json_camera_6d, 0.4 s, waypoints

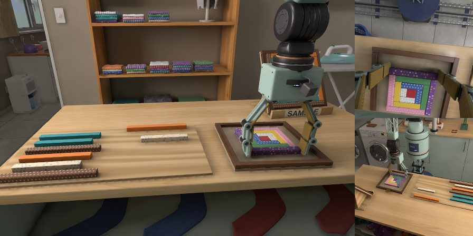R 278 93 656, 1 92 40, -100 2 -4, 148. Base. Camera 371, 0 -92 -40
{"arm": {"position": [0.278, 0.093, 0.656], "rotation": [0.045, 0.397, -0.917, -0.999, 0.023, -0.039], "gripper": 0.148}, "base": [0.000, 0.000, 0.000]}

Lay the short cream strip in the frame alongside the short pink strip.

{"arm": {"position": [0.278, 0.092, 0.656], "rotation": [0.045, 0.397, -0.917, -0.999, 0.023, -0.039], "gripper": 0.163}, "base": [0.000, 0.000, 0.000]}
